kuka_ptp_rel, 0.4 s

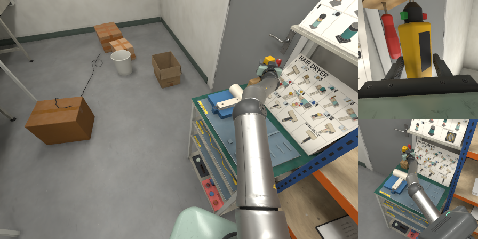R joints -21 79 -51 51 -7 -28 56, 959 35 1010, 99 8 -11, -8 100 0, 63. Torso joints 541. Camera 3 179 1546, 58 24 -78, 38 -92 0

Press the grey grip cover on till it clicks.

PTP_REL {A1 -0.27, A2 -0.31, A3 0.00, A4 0.82, A5 -0.01, A6 -0.42, A7 -0.09}
GRIP(73.7)
